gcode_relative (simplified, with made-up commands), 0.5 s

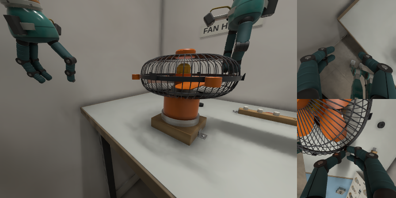R 506 -115 176, 1 1 -100, 97 -25 1, 1, tips 0 -10 145, 12 8 146, -12 8 146. L 405 358 149, 26 10 -96, 27 -96 -2, 58, tips 0 38 146, 12 -37 147, -12 -37 146. Base. Head 15 16. Camera 189 24 165, 93 25 -27, 26 -97 0

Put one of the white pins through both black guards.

T1 G91 G1 X6.5 Y-1.5 Z17.4 A1.0 B4.0 C0.0 S22.5
T1 M100 (thumb) 0.0 -16.9 4.1
T1 M100 (index) 0.0 17.3 2.7
T1 M100 (middle) 0.0 16.6 2.6
T2 G91 G1 X0.0 Y0.0 Z0.0 A0.0 B0.0 C0.0 S58.6
